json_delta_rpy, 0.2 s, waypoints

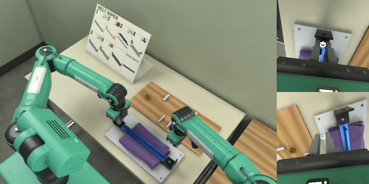R 515 -137 103, 1 0 -100, -99 12 -1, 14. L 449 156 60, 0 0 -100, 100 0 0, 14. Base. Camera 20 -370 1131, 45 42 -79, 67 -74 -1

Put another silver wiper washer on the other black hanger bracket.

{"right": {"position": {"x": -39.5, "y": -5.9, "z": -6.7}, "rotation": {"roll": -0.4, "pitch": 0.4, "yaw": 6.2}, "grip": 0.00}, "left": {"position": {"x": 0.3, "y": 0.1, "z": -0.1}, "grip": 0.00}}
